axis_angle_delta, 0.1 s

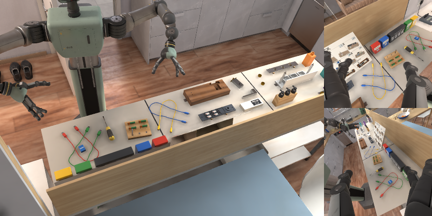R 603 -155 500, -2 86 -51, 96 -12 -24, 125, tips 0 -72 145, 23 103 129, 0 70 147, -23 103 129. L 401 473 385, 74 -27 -61, -47 -86 -18, 125, tips 0 72 145, 23 -102 129, 0 -70 147, -23 -102 129. Base. Camera 1575 116 1558, -61 19 -77, 20 98 7

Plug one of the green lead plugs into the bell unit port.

right position: -0.6 0.8 0.5; rotation: -0.43 -0.48 0.76 6.5; gripper: 10.7; thumb: 0.0 1.0 0.0; index: 0.0 0.0 0.0; middle: 0.0 -1.0 0.0; ring: 0.0 0.0 0.0
left position: 1.7 -1.7 -1.5; rotation: 0.56 -0.06 -0.82 12.9; gripper: 10.8; thumb: 0.0 -1.0 0.0; index: 0.0 0.0 0.0; middle: 0.0 1.0 0.0; ring: 0.0 0.0 0.0
base: 0.0 0.0 0.0
